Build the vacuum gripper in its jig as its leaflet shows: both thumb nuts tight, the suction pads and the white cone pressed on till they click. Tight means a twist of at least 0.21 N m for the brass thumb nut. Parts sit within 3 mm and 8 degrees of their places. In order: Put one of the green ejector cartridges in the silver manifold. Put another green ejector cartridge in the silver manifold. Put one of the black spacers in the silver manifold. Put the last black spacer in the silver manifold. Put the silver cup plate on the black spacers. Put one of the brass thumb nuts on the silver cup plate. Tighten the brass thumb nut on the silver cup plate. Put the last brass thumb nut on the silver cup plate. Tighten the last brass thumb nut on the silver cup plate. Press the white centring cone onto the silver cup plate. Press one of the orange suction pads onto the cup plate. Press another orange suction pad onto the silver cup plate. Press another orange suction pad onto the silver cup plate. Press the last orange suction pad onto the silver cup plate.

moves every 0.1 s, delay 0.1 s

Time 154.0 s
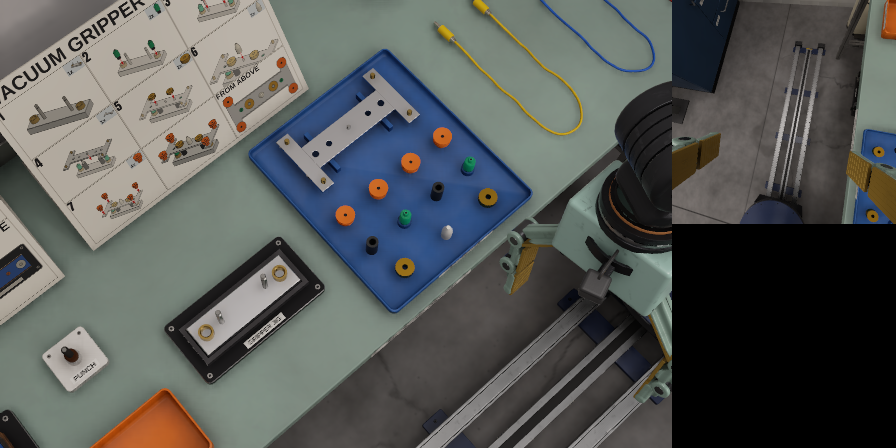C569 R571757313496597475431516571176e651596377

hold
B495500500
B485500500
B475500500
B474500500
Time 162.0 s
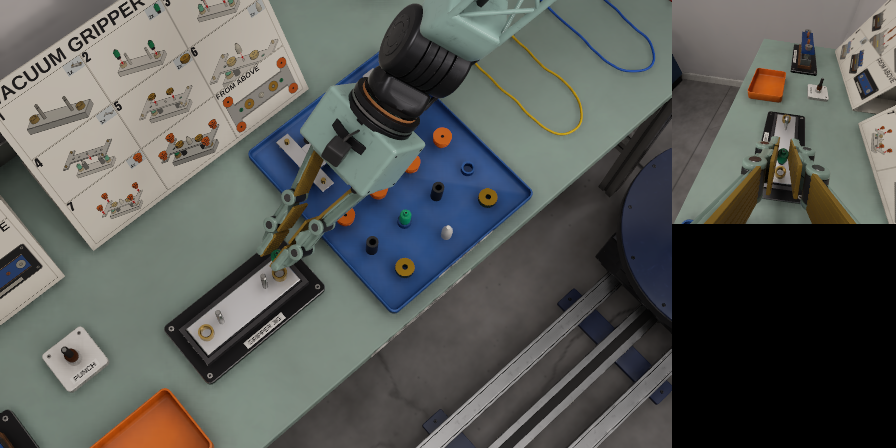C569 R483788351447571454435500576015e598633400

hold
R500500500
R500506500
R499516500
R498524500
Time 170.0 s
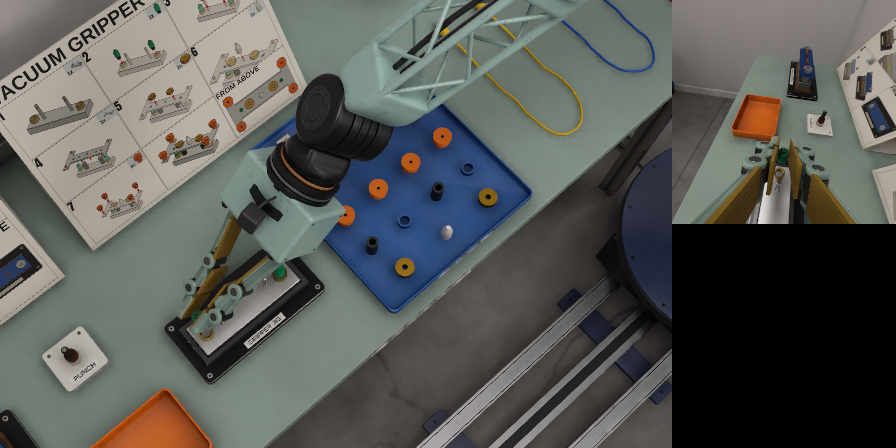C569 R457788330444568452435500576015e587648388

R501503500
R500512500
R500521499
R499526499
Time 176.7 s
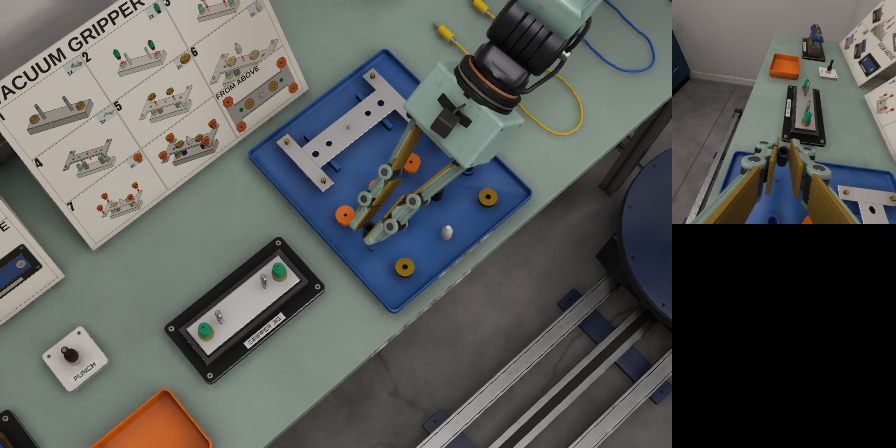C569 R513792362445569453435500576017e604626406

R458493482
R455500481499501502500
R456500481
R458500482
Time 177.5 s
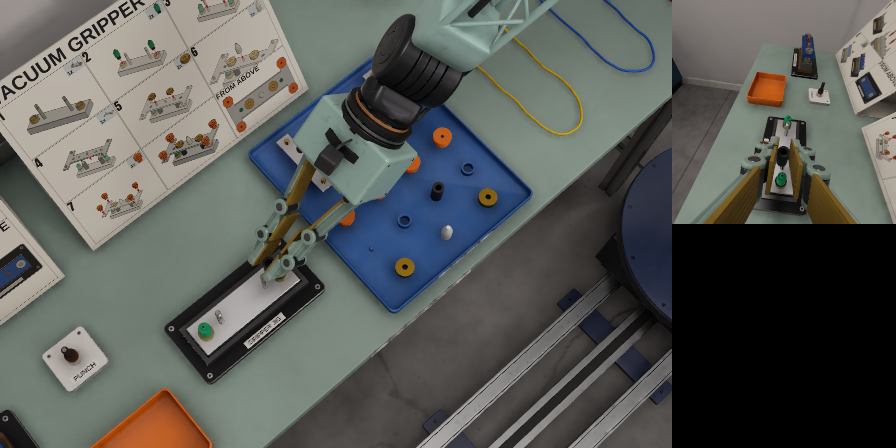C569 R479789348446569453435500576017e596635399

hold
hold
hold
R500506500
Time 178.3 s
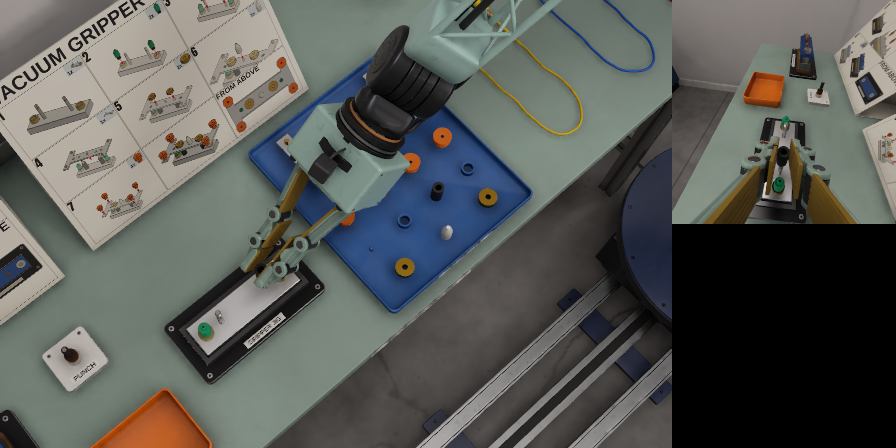C569 R478793347444568452435500576017e593639397

R500525500
R501526500
R500520500
R500511500
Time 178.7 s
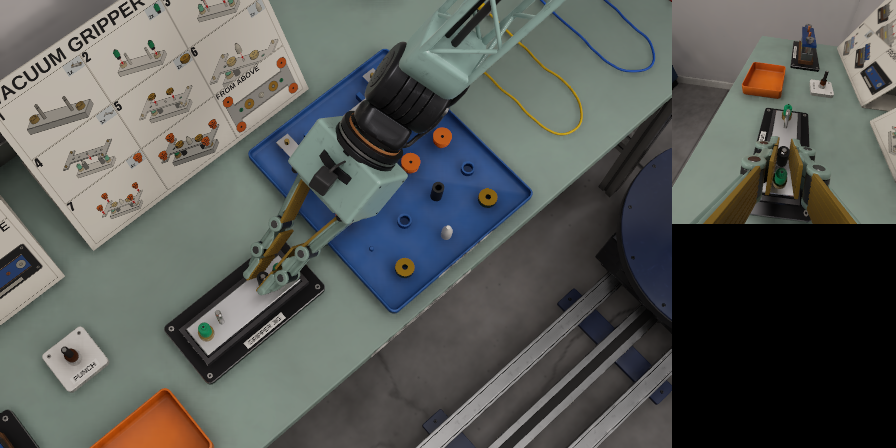C569 R478803347445568452435500576017e588645397

R500504500
hold
hold
R500500500500500500510
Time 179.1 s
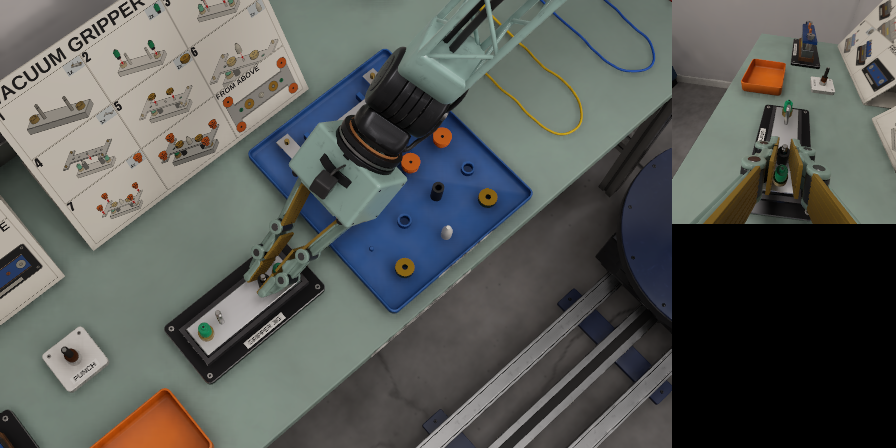C569 R478805347444568452435500576017e587647397

hold
hold
hold
hold
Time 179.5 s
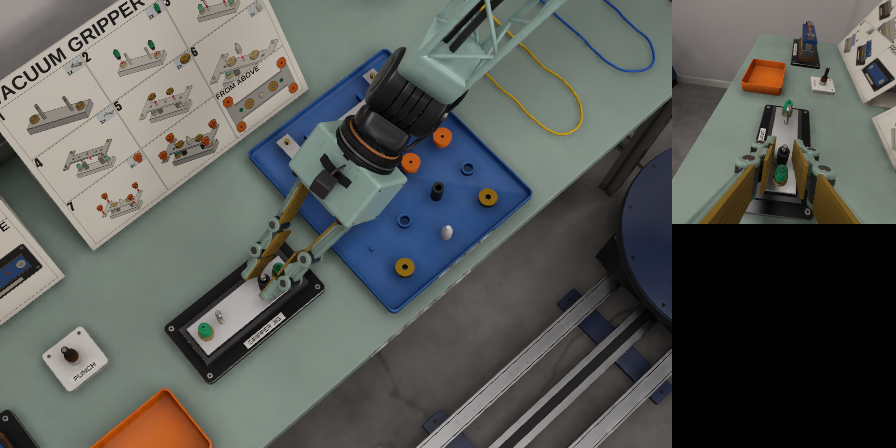C569 R478805347444568452435500576027e587647397

hold
R500489500500500500511
R502477501
R511468506
R522469512
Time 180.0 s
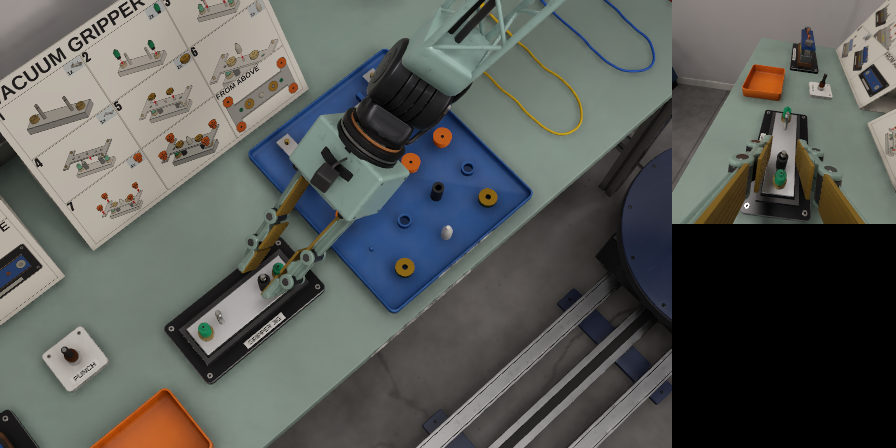C569 R478798347444568453435500576038e589643397

R533479520
R541493525500499499500
R544502527
R546503527
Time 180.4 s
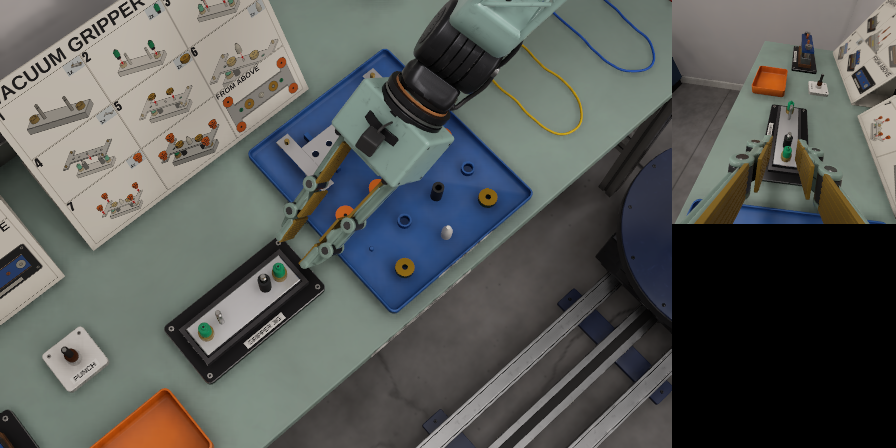C569 R494791357444568453435499576038e599632402

R546504527
R546506527
R545507526
R545506527
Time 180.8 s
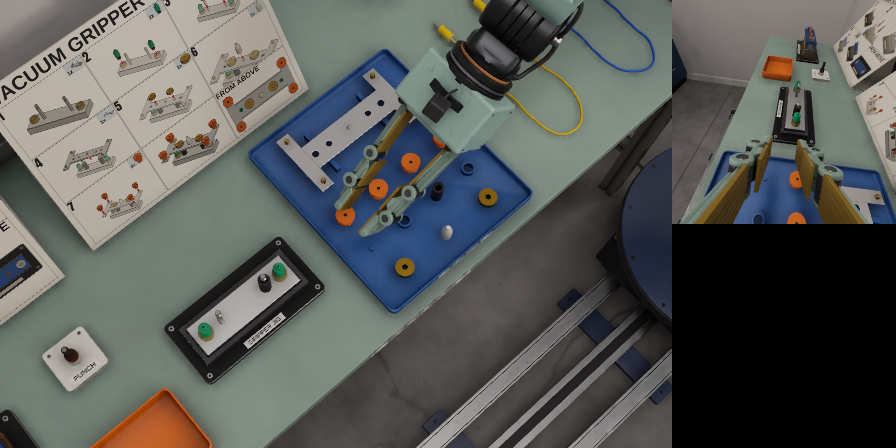C569 R514792368443568453435499576038e604625410

R545507527
R545507526
R541512524501499498500
R536518521
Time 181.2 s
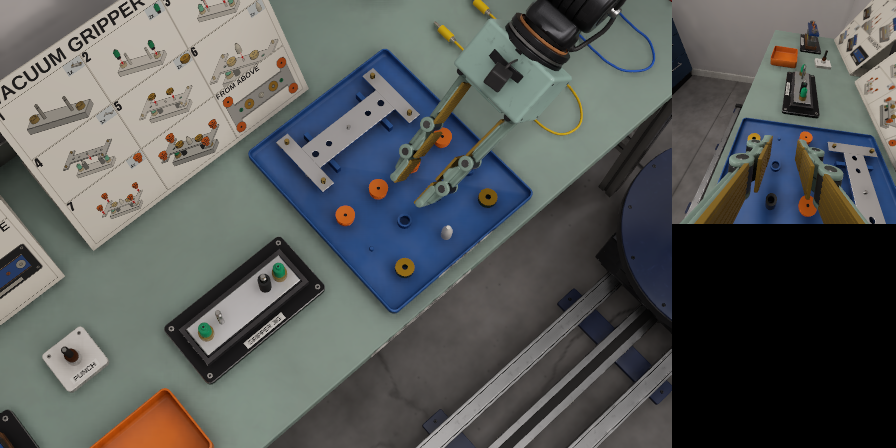C569 R533795380444568453435499576038e608622418

R523523513
R510522506
R502515501
hold
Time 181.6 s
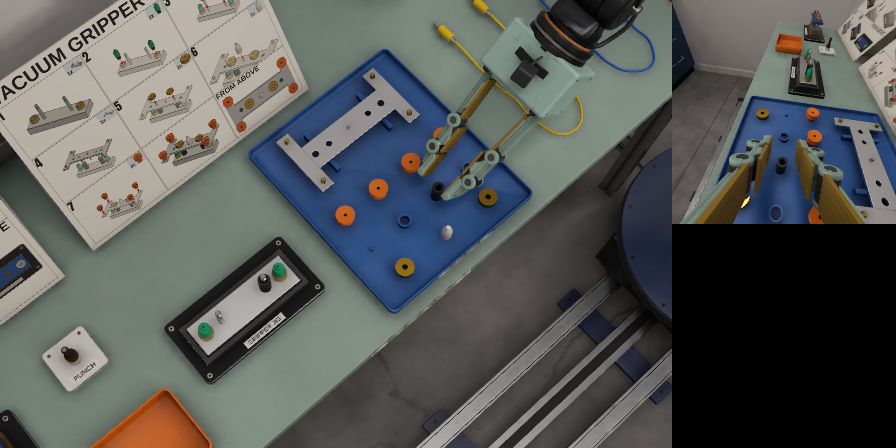C569 R542803385444568453435499576038e603627424

R501500500500500499500
hold
R500502500
R500507500
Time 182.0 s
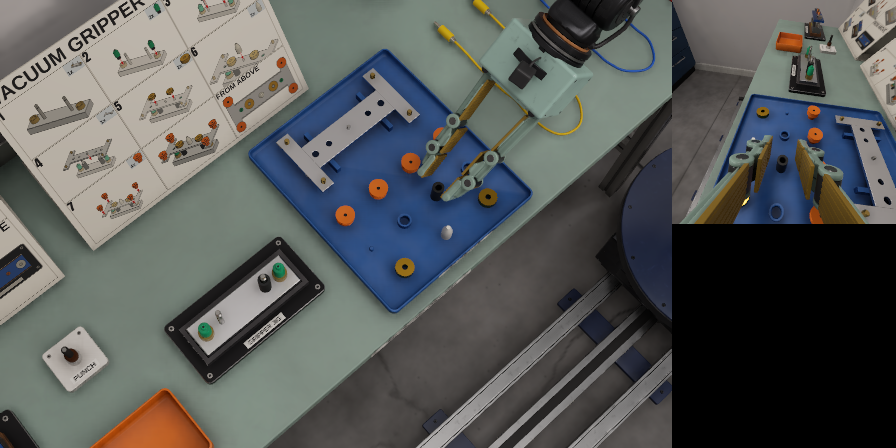C569 R542804385445569453435500576038e602628424

R499514500
R499517500
R500515500
R500509500
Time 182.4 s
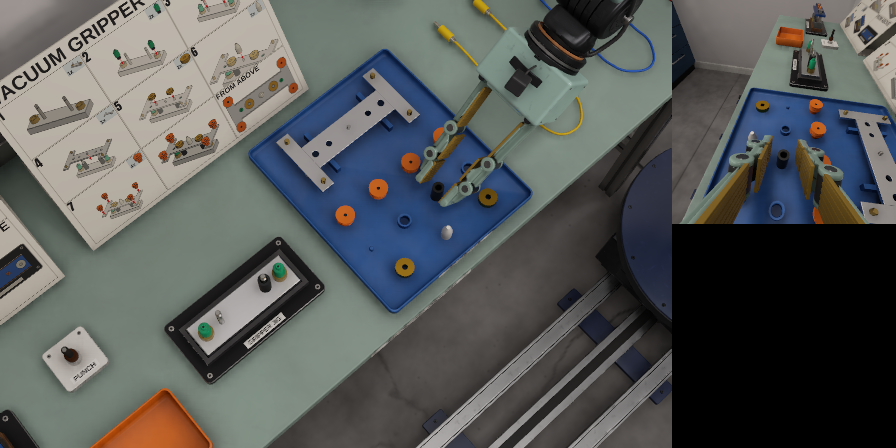C569 R541810385445569453435500576038e597633424

R500503500
hold
hold
R500500500500500500462
hold
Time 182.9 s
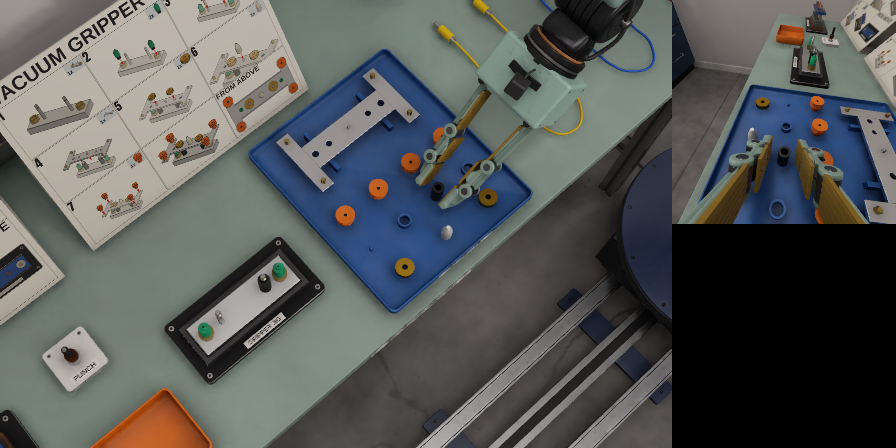C569 R541811385445569453435500576038e595635424

hold
hold
hold
hold
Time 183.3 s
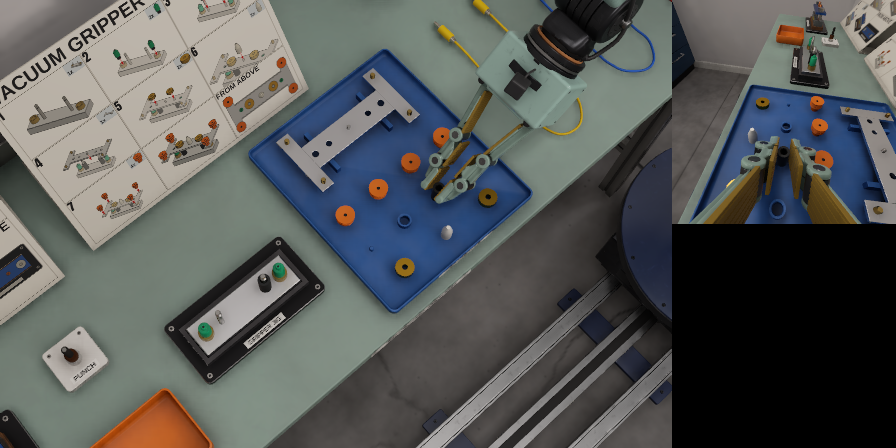C569 R542811385445569453435500576017e595635424

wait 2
R500489500
R500476500
R500462499
R495456497
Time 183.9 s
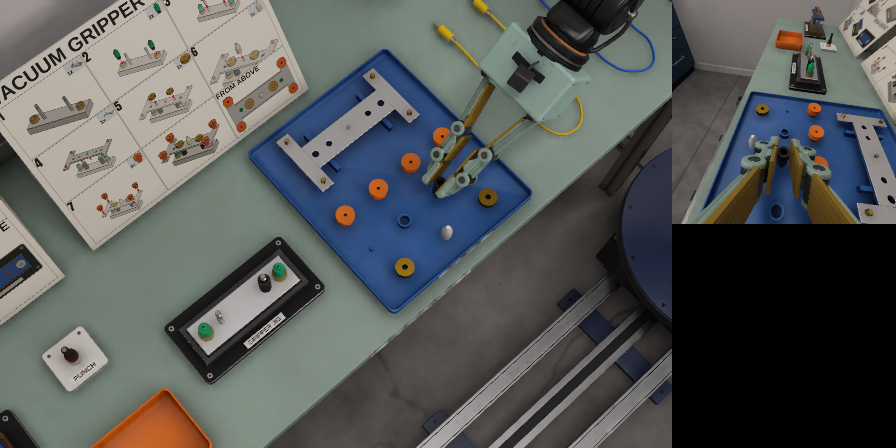C569 R542804385445569453435500576017e600630424

R484460489
R471469481
R461484475
R458495473
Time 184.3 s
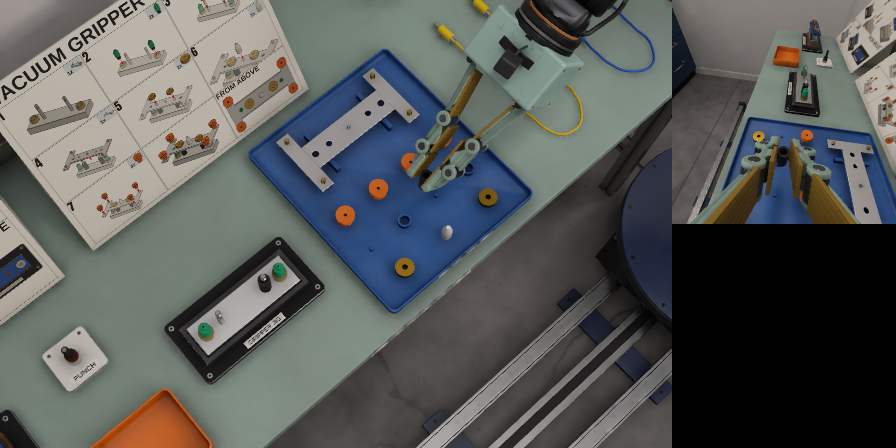C569 R533789379446570453434500576017e614617419

R456501472
R456501471
R457500471
R457501472
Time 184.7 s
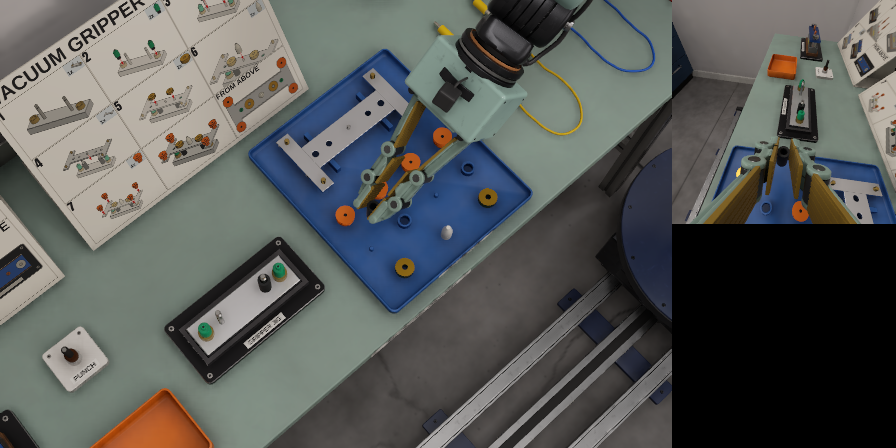C569 R513788367446570453434501575017e609621411

R457501472
R456500471
R456501471
R456501471
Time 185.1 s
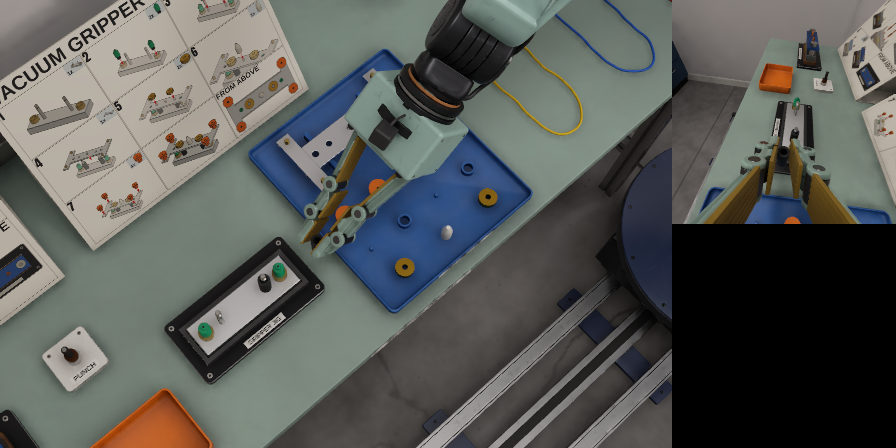C569 R494789354447570453434501575017e602628403

R457501471
R457501471
R457500472
R460501474
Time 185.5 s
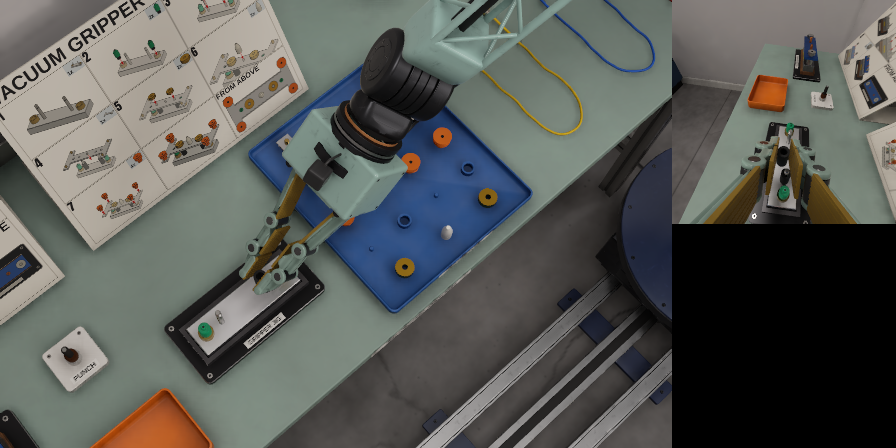C569 R475789342447570453434501575017e595637396

R469501479
R478500485
R489499493
R497501498
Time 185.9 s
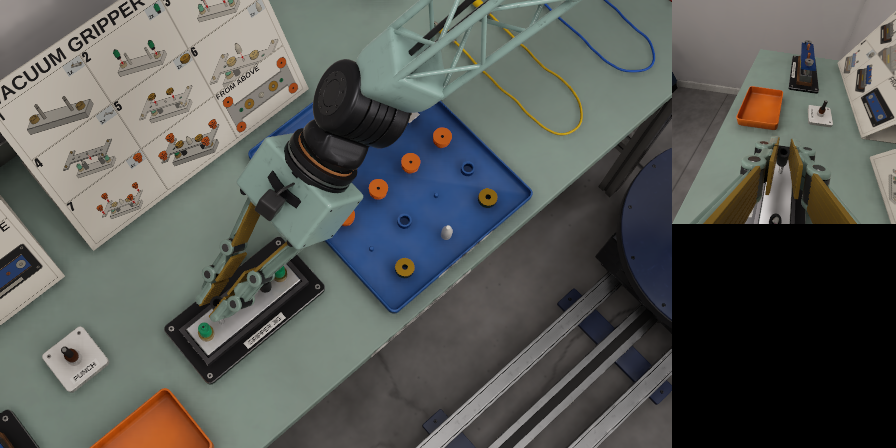C569 R463789334446570453435500576017e589644390

hold
hold
hold
R500506500
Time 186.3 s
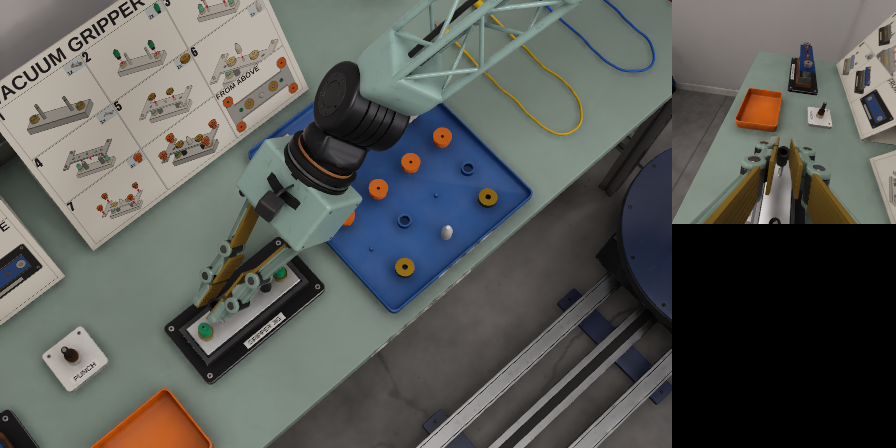C569 R463789334445569453435500576017e589645390

R499511501
R499513500
R500512500
R500518500
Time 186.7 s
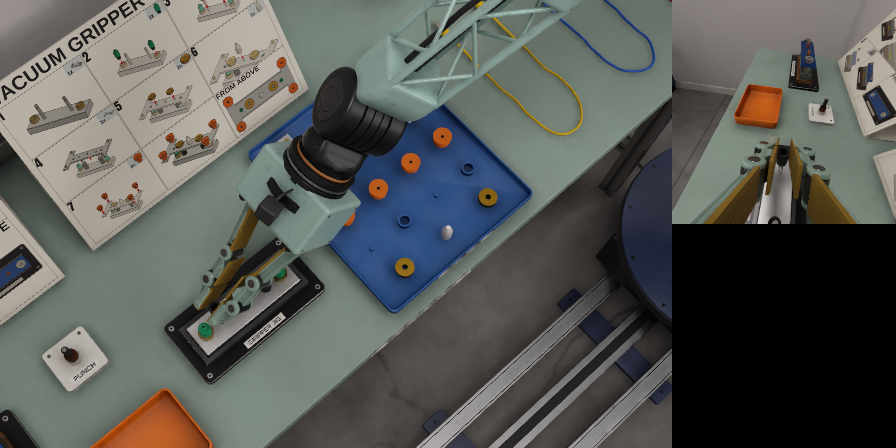C569 R463793334445569453435500576017e587647390

R500525500
R500525500
R501520500
R501511500
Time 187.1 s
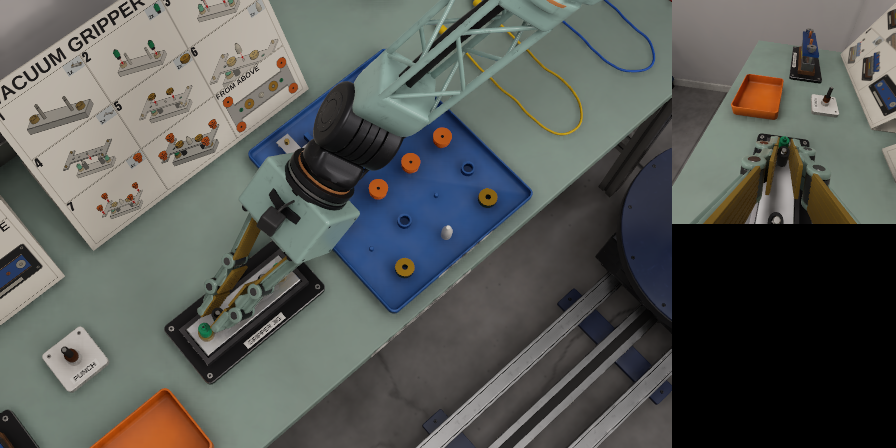C569 R463803334445569452435500576017e583653389

hold
hold
R500501500500500499510
hold
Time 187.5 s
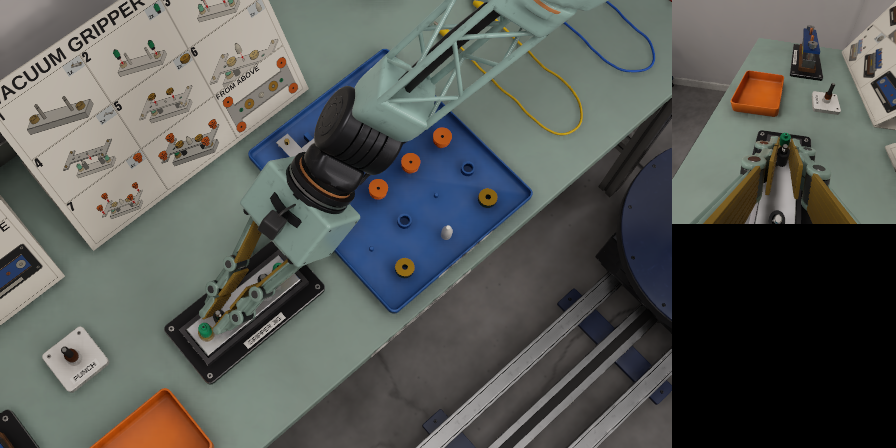C569 R463805334445569453435500576017e582655389

R500501500500500500500
hold
hold
hold
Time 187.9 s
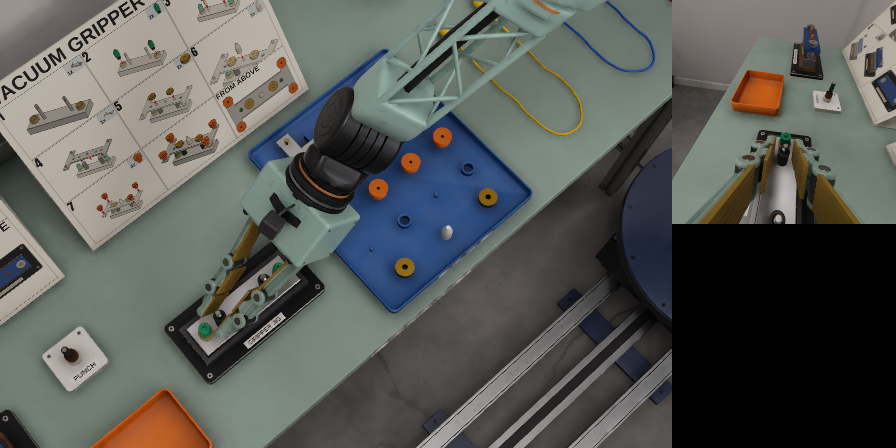C569 R463805334445569453435500576027e582655389

R500487500500500500515
R501475502500500500535
R508467512
R514470524
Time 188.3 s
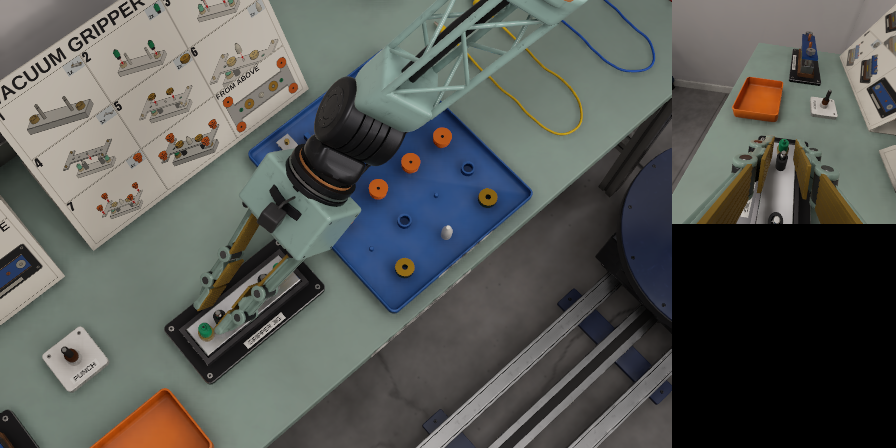C569 R463798335445569453435500576039e584651390

R520481536
R526494543
R527502547
R528501547
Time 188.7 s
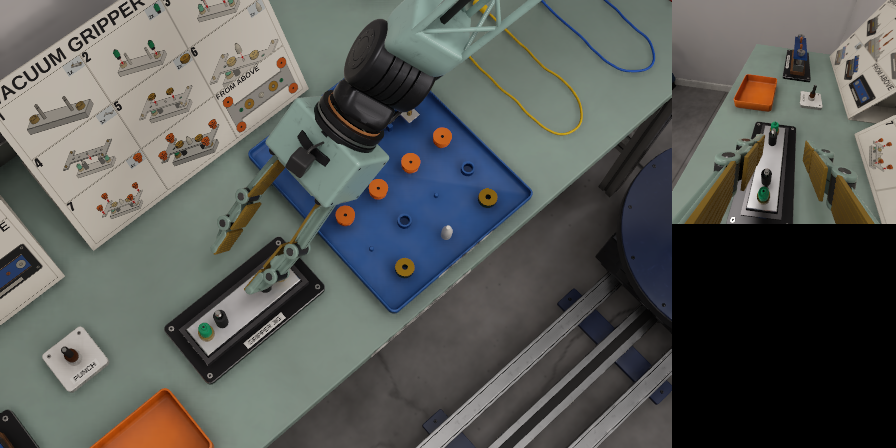C569 R473791351444569453435500576062e591640399

R528502547
R528502547500499499500
R529503547
R528505547
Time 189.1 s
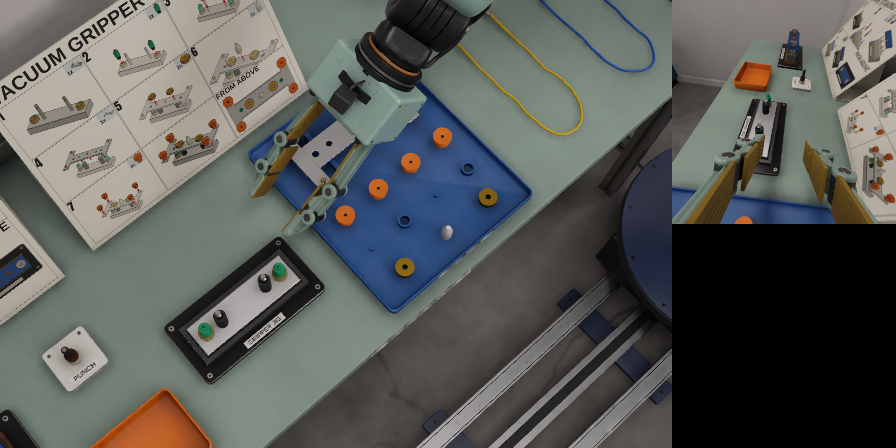C569 R485791372444568453435499576062e595634412

R528505546
R528506547500499499500
R528506547
R527507546
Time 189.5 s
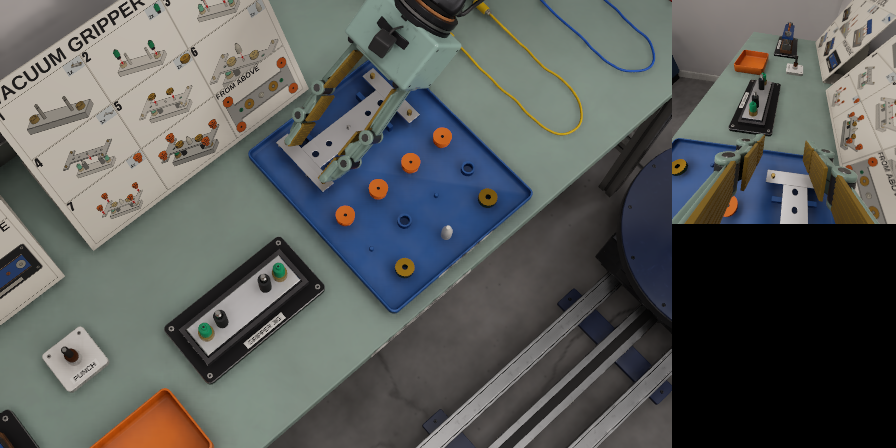C569 R497793392444568453435499576062e599631425

R526512543
R523518538
R514522525
R506522510501500499500
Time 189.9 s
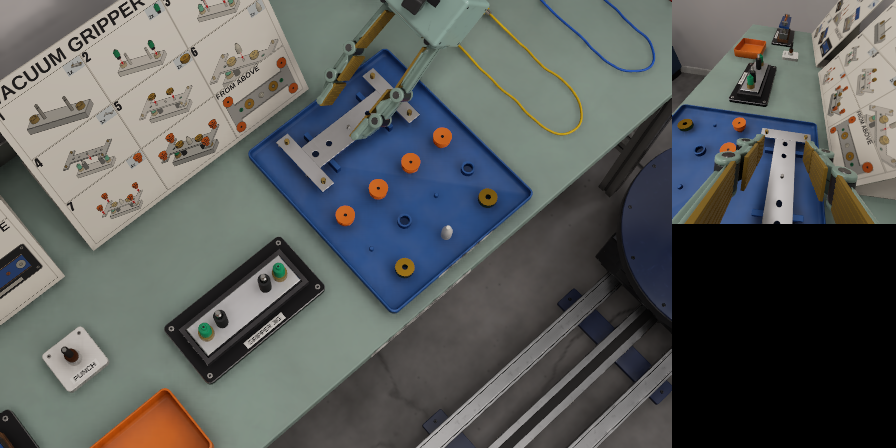C569 R508798410444568452435499576062e600631439

R501515502
hold
hold
hold
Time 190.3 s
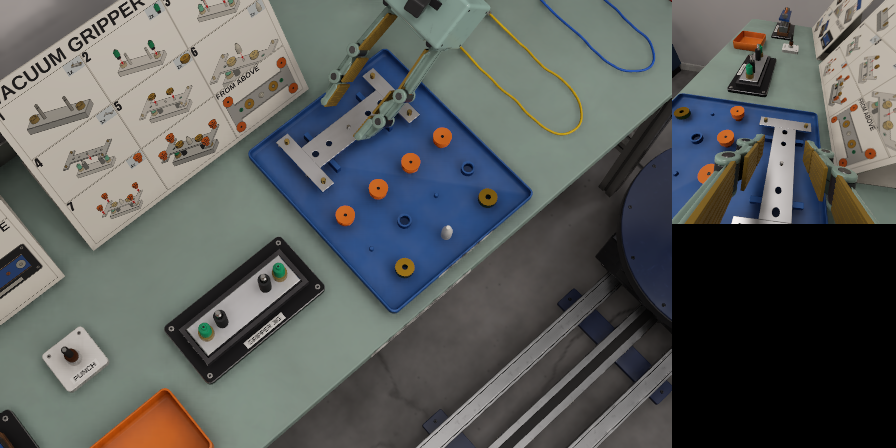C569 R508803411444568453435499576062e597635442

R500501500500500500500
hold
R500504500
R500510500
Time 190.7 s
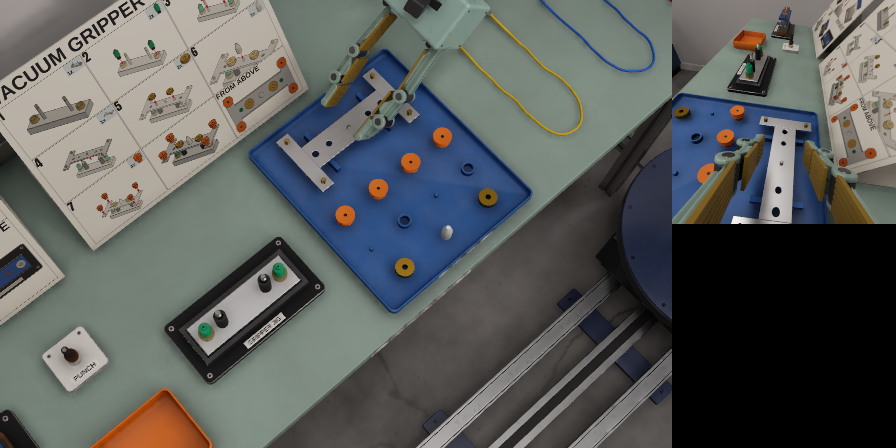C569 R508803411444568453435499576062e597635442

R500515500499500500500
R500515500
R500514500
R500515500
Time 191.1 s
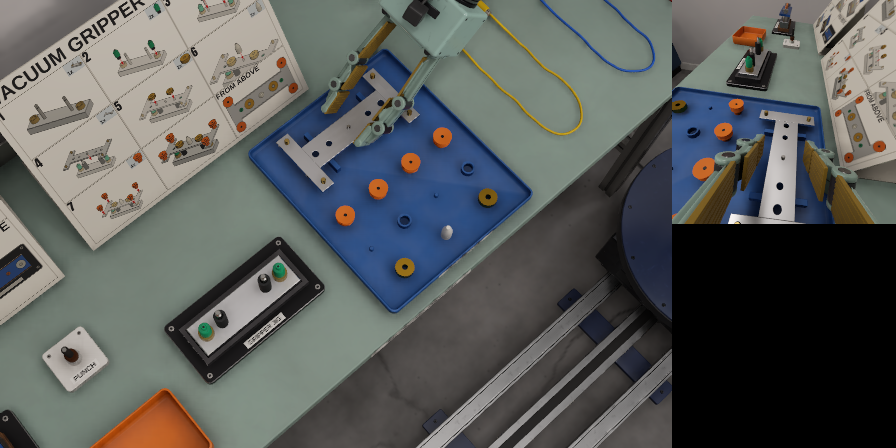C569 R508809411444568452435500576062e594640443

R500512500
R500505500
hold
hold
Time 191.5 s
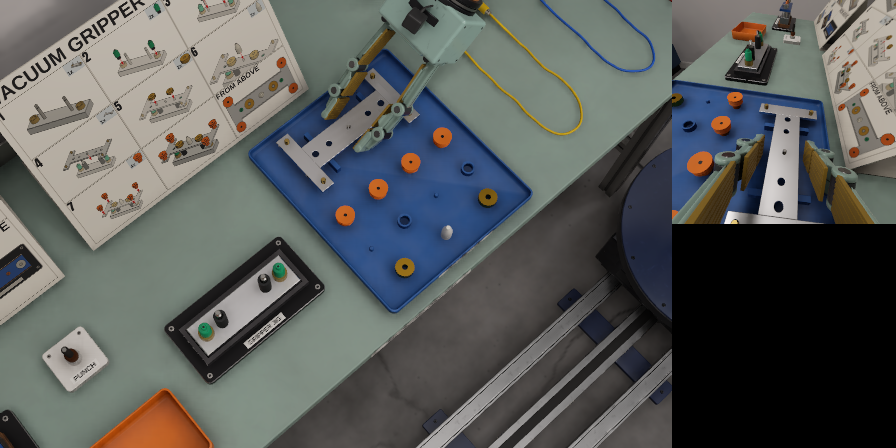C569 R508813411444568452435500576062e591644444

R500500500500500499460
R500500500500500499460
R500500500500500500460
R500500500500500500460
R500500500500500500490
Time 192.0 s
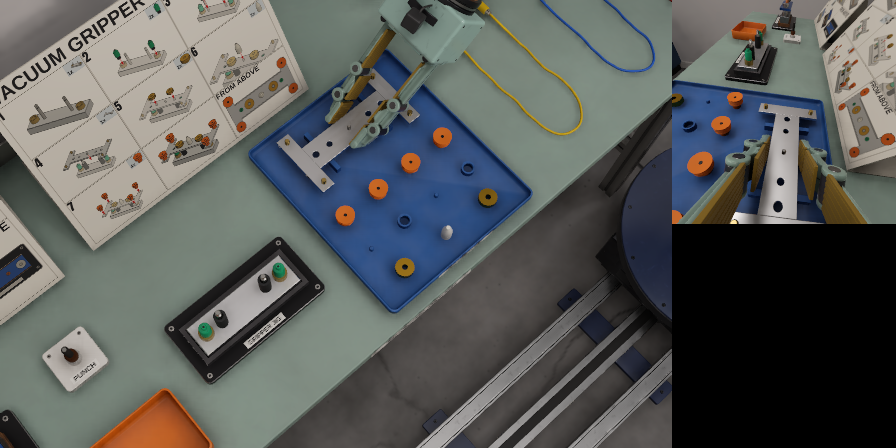C569 R508813411445568452435500576043e591643444

R500500500500500500490
R500500500500500500490
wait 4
R500490500
R500477500
R499464498
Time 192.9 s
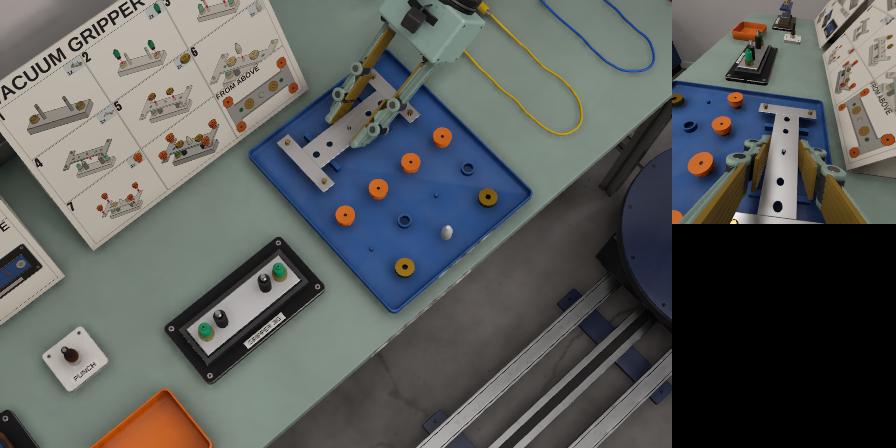C569 R508812411445568452435501576043e592642444

R496458493501500500500
R489464479
R482475467
R477489459
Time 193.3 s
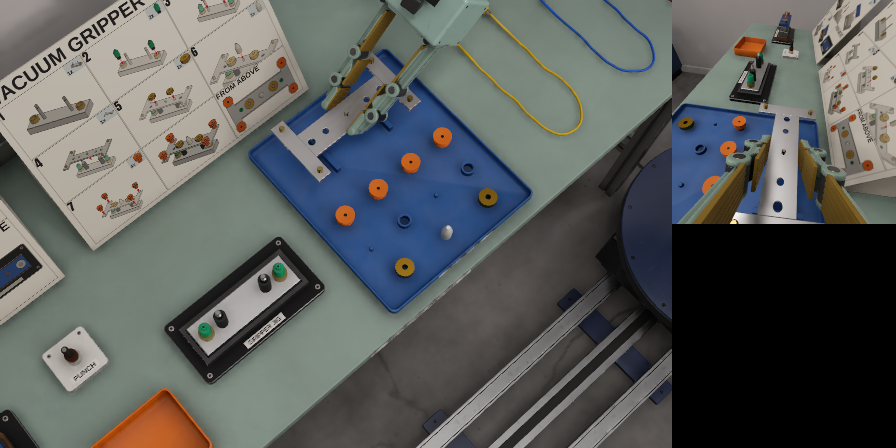C569 R506796407445569453435500576043e601631438

R477495456
R477499455
R476500456
R477500456
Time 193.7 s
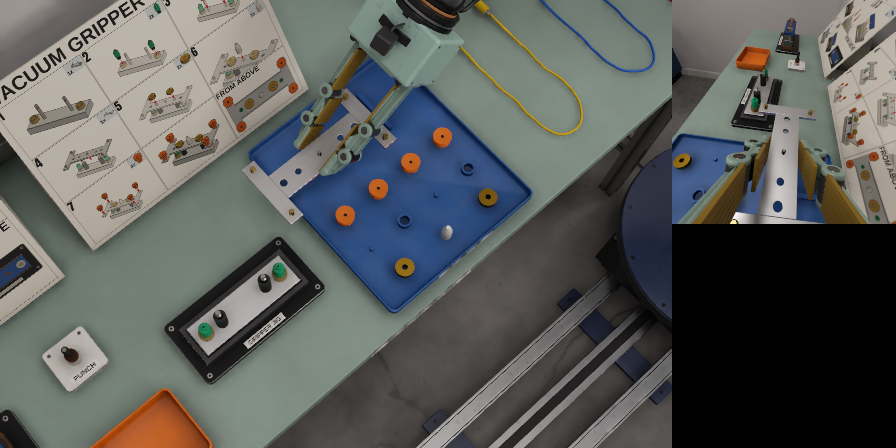C569 R496793388446569453435500576043e599631424

R477500456
R477499456
R477499456
R477500455
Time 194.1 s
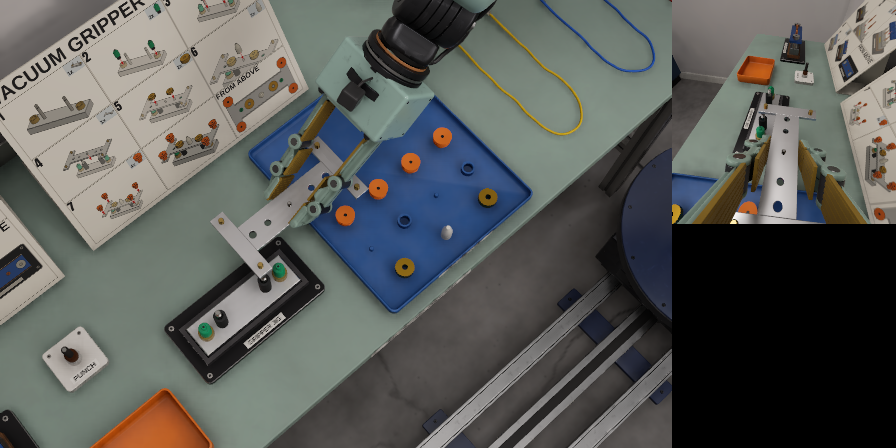C569 R486793369445569453435500576043e595635412

R477500455
R477499458
R479500461
R484503470
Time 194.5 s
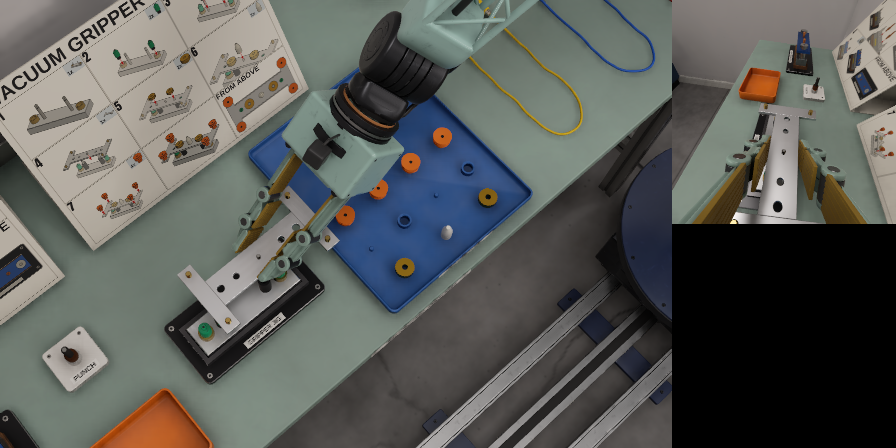C569 R475793350446569453435500576043e592640399

R490504481
R496502492
hold
hold
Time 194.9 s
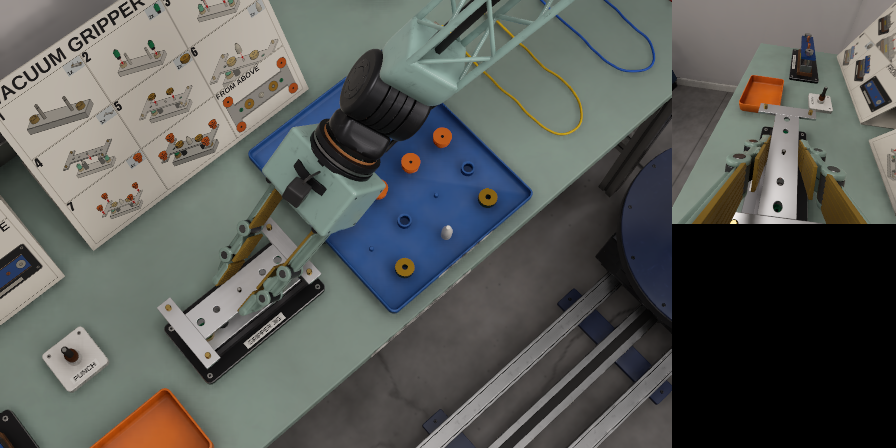C569 R470795340445569453435500576043e589644393

R500500501
R500501500
R500505500
R500510501
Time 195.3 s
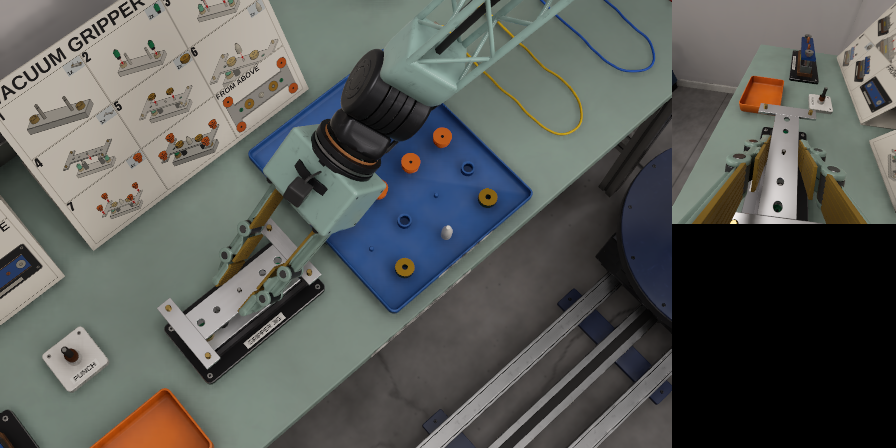C569 R470795340445568452435500576043e589644393

R499511501
R500509500
R501509500
R501510500
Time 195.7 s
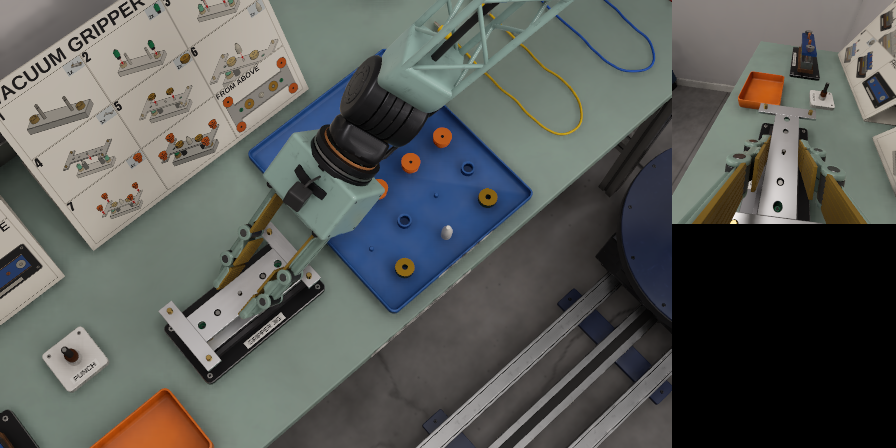C569 R470799340445568452435500576043e587647393

R500507500
hold
hold
R500501500500500500510
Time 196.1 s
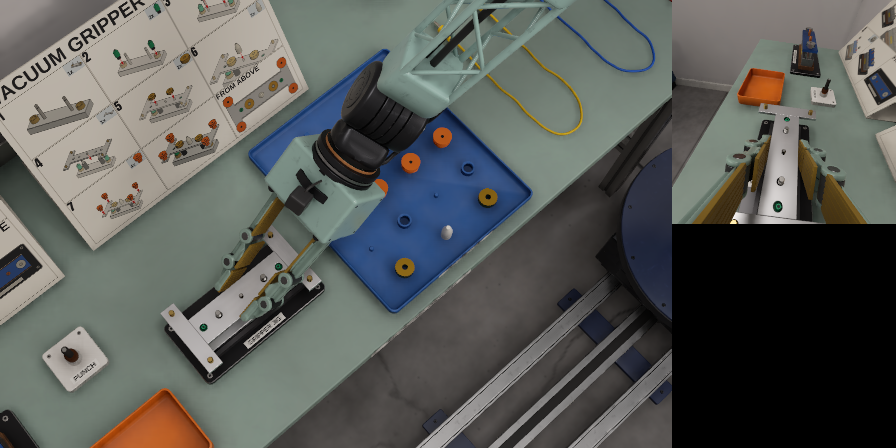C569 R470802340444568452435500576043e586649393

hold
hold
hold
hold
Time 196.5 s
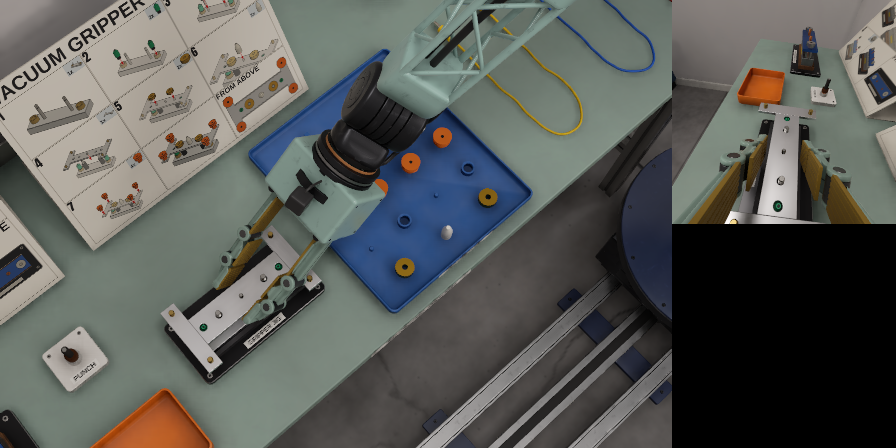C569 R470802340444568452435500576053e586649393

hold
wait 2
R500490500
R502480500501498500490
R510477502507490504500
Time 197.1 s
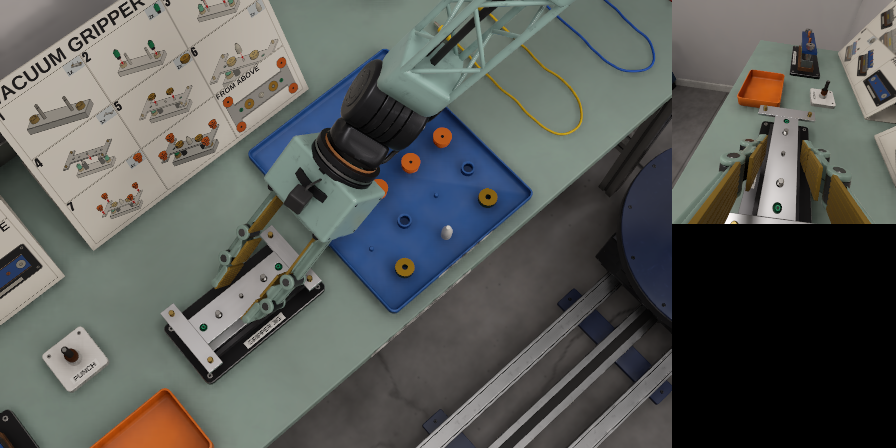C569 R470799340444568452434500576053e586648393

R517483504513480509500
R521487505516473512500
R522491506519469513500
R524496506520466514500
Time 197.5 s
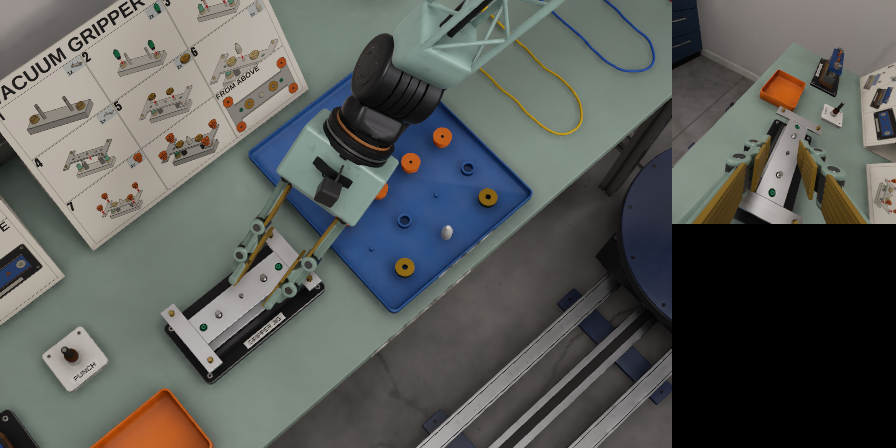C569 R478792342449570450417475549043e592640396

R527499506520464514500
R528501507520463514500
R529501506520461514500
R528502506520459514500
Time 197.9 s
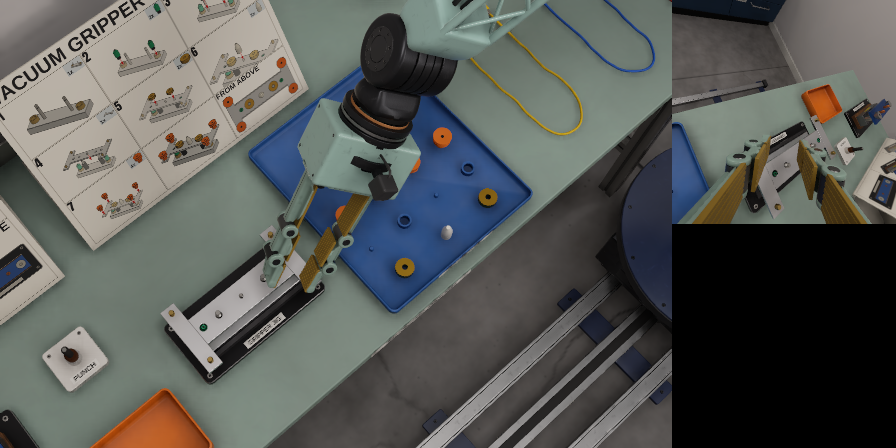C569 R489791345460575448415448490043e596635399

R528502507520458514500
R529502507520457514500
R528503507520456514500
R528504507519454513500
